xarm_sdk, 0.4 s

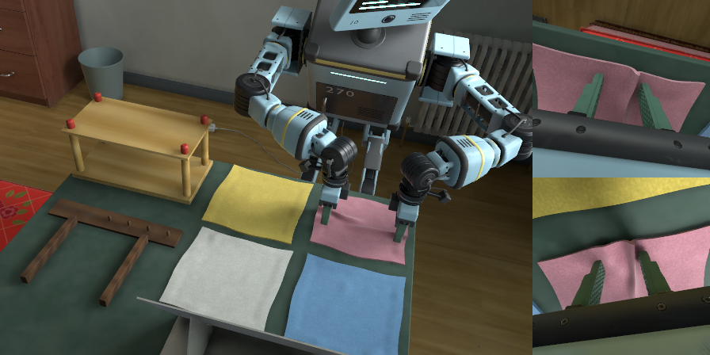R 565 4 16, 0 0 -100, -100 0 0, 46. L 565 201 16, 0 0 -100, 100 0 0, 46. Base. Camera 1588 49 981, -75 -16 -65, -27 96 7
right.set_servo_cartesian([564.8, 3.7, 15.7, -180.0, -0.2, -89.7])
right.set_gripper_position(352)
left.set_servo_cartesian([564.8, 201.0, 15.8, 179.7, 0.2, 90.0])
left.set_gripper_position(353)
base.move(0.0, 0.0, 0.0)

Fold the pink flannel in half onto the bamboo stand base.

right.set_servo_cartesian([565.8, 3.1, 12.2, -180.0, -0.3, -89.8])
right.set_gripper_position(275)
left.set_servo_cartesian([565.7, 201.5, 12.8, 180.2, 0.4, 90.0])
left.set_gripper_position(276)
base.move(0.1, -0.2, 0.0)
